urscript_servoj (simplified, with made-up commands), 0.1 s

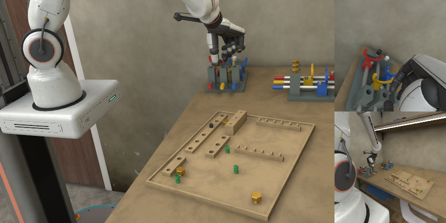R joints -31 23 112 52 33 -101, 506 394 111, 1 3 -100, 29 96 3, 9, tips 25 44 155, 25 88 157, 9 62 106, -14 57 94, -30 55 85. Torso joints 546. Base. Camera 798 -847 541, -36 83 -42, 93 34 -13
servoj([-0.5362, 0.3941, 1.9492, 0.9104, 0.5831, -1.7661])
rq_move(238)
set_thumb([0.025, 0.044, 0.155])
set_index([0.025, 0.088, 0.157])
set_middle([0.009, 0.062, 0.106])
set_ring([-0.014, 0.057, 0.094])
set_little([-0.030, 0.055, 0.085])
set_torso([0.546])
set_base([0.000, 0.000, 0.0000])

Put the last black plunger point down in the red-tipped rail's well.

servoj([-0.4769, 0.3713, 1.9898, 0.9190, 0.6173, -1.8429])
set_little([-0.030, 0.055, 0.084])
